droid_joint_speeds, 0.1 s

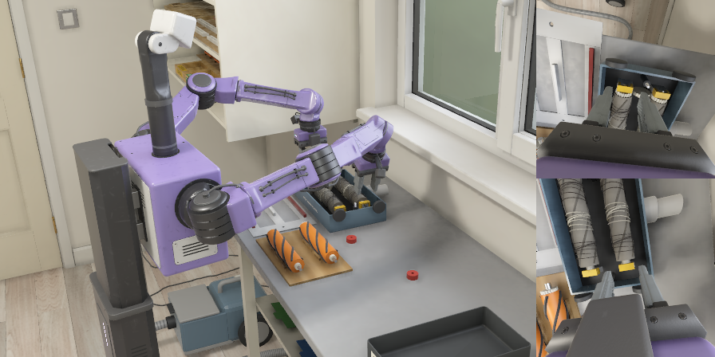R joints 101 -1 64 39 -24 -83 -26, 650 31 110, 4 33 -94, 99 -13 0, 43. L joints 117 37 52 74 -36 -92 -43, 602 274 112, 0 0 -100, 99 -13 0, 42. Torso joints 673. Base. Camera -382 -1545 964, 38 84 -40, 90 -44 -6

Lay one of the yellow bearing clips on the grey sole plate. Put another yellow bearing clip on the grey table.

[-0.01, -0.02, 0.00, -0.03, 0.01, -0.01, 0.00, 0.54, -0.01, 0.00, 0.00, -0.01, 0.00, 0.00, -0.01, 0.55, 0.000, 0.000, 0.000, 0.00]
